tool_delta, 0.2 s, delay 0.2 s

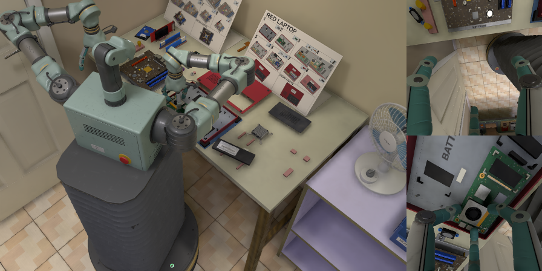R -96 1297 1202, 1 100 -1, -73 0 -68, 56, tips 0 -36 146, 31 18 146, -31 18 146. L -417 1146 1288, 0 100 0, 91 0 -40, 142, tips 0 82 147, 71 -41 147, -71 -41 147. Base. Camera 2136, 1 79 61, 100 -1 0

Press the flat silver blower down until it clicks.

R500500495500500500501t500500500i500500500m500500500 L500500500 B500500500
